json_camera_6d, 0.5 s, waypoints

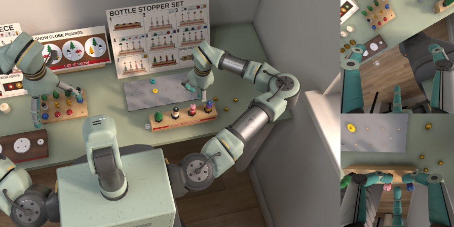R 108 -81 1392, -3 48 88, 96 26 -10, 23, tips 0 -20 132, 17 9 133, -17 10 132. L -360 -38 1074, -3 47 88, 98 -18 13, 142, tips 0 82 147, 71 -41 147, -71 -41 147. Base. Camera 1315, 3 -47 -88
{"right": {"position": [0.108, -0.081, 1.392], "rotation": [0.275, -0.840, 0.467, 0.961, 0.258, -0.102], "gripper": 0.023, "thumb": [0.000, -0.020, 0.132], "index": [0.017, 0.009, 0.133], "middle": [-0.017, 0.010, 0.132]}, "left": {"position": [-0.360, -0.038, 1.074], "rotation": [-0.218, -0.863, 0.456, 0.975, -0.178, 0.130], "gripper": 0.142, "thumb": [0.000, 0.082, 0.147], "index": [0.071, -0.041, 0.147], "middle": [-0.071, -0.041, 0.147]}, "base": [0.000, 0.000, 0.000]}

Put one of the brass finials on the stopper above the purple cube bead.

{"right": {"position": [0.176, -0.092, 1.457], "rotation": [-0.386, -0.818, 0.426, 0.922, -0.325, 0.213], "gripper": 0.023, "thumb": [0.000, -0.020, 0.132], "index": [0.016, 0.009, 0.132], "middle": [-0.016, 0.010, 0.132]}, "left": {"position": [-0.361, -0.038, 1.074], "rotation": [-0.218, -0.863, 0.456, 0.975, -0.178, 0.130], "gripper": 0.142, "thumb": [0.000, 0.082, 0.147], "index": [0.071, -0.041, 0.147], "middle": [-0.071, -0.041, 0.147]}, "base": [0.000, 0.000, 0.000]}
